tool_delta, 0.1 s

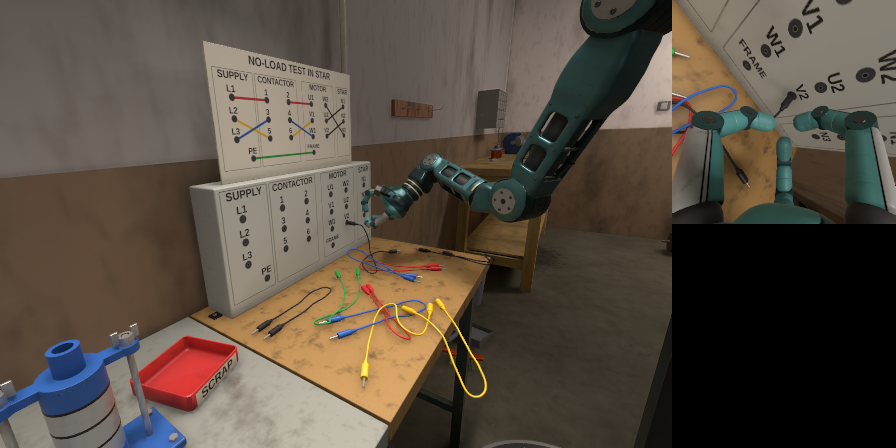R 86 245 935, -70 51 50, 30 -43 85, 25, tips 0 -20 137, 18 10 137, -18 10 137. Base. Camera 381, -1 27 96, 100 4 0

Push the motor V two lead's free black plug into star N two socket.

R504503475507487500499t500500500i500500500m500500499 B500500500
